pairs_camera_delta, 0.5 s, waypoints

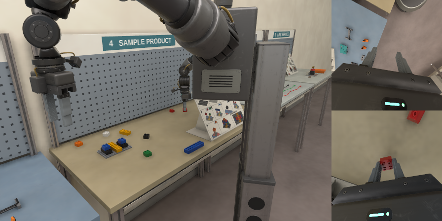R 140 -15 1638, 3 95 32, 1 -32 95, 31. L -269 21 564, 2 95 32, 83 17 -54, 54. Base. Camera 575, -3 -95 -32

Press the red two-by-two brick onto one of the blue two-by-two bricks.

R: position x=-121 y=+36 z=-144 rotation rx=-0.6 ry=-13.2 rz=-4.8 grip=-30 | L: position x=-1 y=+0 z=+0 | base forward=+0 left=+0 turn_left=+0.0
